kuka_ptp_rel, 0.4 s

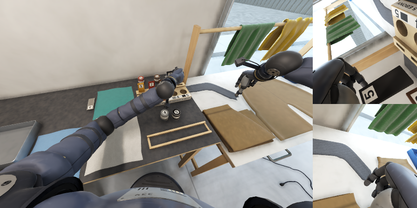R joints 122 67 -122 108 -113 67 -113, 560 -370 1033, 0 1 -100, 94 -35 0, 38, tips 15 10 124, 15 83 126, 6 44 74, -10 40 66, -22 39 60. L joints 49 8 -56 100 -9 -64 -32, 650 -33 1042, 91 34 -24, -35 94 3, 23, tips 15 -18 124, 15 -69 125, 6 -45 64, -10 -42 58, -22 -41 52. Torso joints 684. Base. Head 5 50. Camera 127 6 1391, 64 6 -77, 9 -100 0

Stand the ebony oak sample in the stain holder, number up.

R: GRIP(38.2)
L: PTP_REL {A1 3.30, A2 -8.04, A3 -1.22, A4 -14.17, A5 -2.70, A6 5.50, A7 1.69}
L: GRIP(8.2)
